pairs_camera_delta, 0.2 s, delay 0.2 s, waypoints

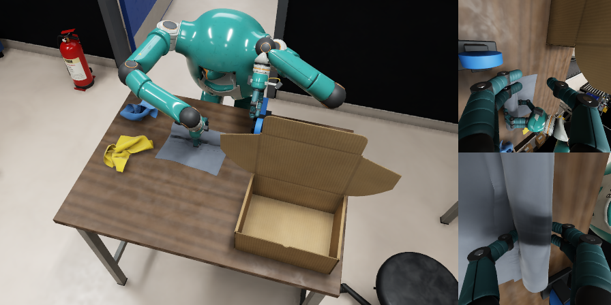R -112 -75 1487, 9 19 98, 22 -96 17, 48, tips 0 -34 146, 12 32 147, -12 32 147. L 89 -142 1343, -16 95 27, -20 23 -95, 40, tips 0 29 146, 12 -28 147, -12 -28 147. Base. Camera 1184, 1 -60 -80

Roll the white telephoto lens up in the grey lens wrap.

R: position x=+0 y=+0 z=+0 rotation rx=-0.7 ry=+0.1 rz=+0.0 grip=+15 thumb thumb_x=+0 thumb_y=-8 thumb_z=+0 index index_x=+0 index_y=+9 index_z=+0 middle middle_x=+0 middle_y=+9 middle_z=+0 | L: position x=+0 y=+0 z=+0 rotation rx=-0.2 ry=+0.4 rz=+0.1 thumb thumb_x=+0 thumb_y=+0 thumb_z=+0 index index_x=+0 index_y=+0 index_z=+0 middle middle_x=+0 middle_y=+0 middle_z=+0 | base forward=+0 left=+0 turn_left=+0.0
